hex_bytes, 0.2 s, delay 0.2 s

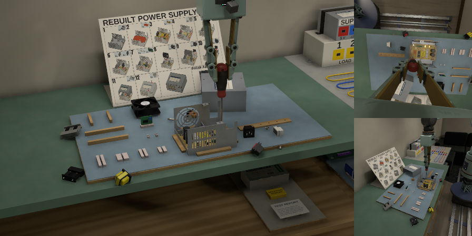R 106 607 1451, 1 100 -2, -98 1 -21, 30. Base. Camera 816, -2 46 89, 100 3 0

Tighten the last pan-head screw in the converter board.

7FC8048007E880AAC9E14800800800
